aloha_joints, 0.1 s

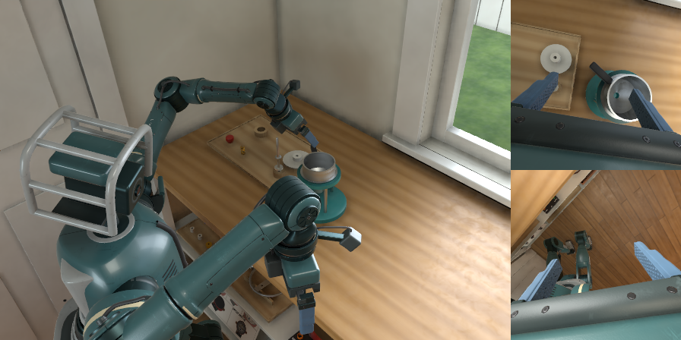R joints -6 142 33 82 -38 111 -159, 352 -327 391, 0 0 -100, 0 -100 0, 110. L joints 130 55 -113 96 85 -83 -118, 547 344 225, 49 21 -85, 41 -91 1, 108. Torso joints 256. Base. Camera 231 -828 1079, 11 77 -63, 98 -20 -7
[2.275, 0.952, -1.976, 1.678, 1.490, -1.446, -2.052, 0.98, -0.102, 2.470, 0.574, 1.430, -0.661, 1.937, -2.777, 1.00, 0.256, 0.000, 0.000, 0.000]

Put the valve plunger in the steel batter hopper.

[2.296, 1.093, -1.979, 1.735, 1.461, -1.463, -2.142, 0.62, -0.101, 2.469, 0.573, 1.432, -0.662, 1.936, -2.776, 1.00, 0.256, 0.000, 0.000, 0.000]
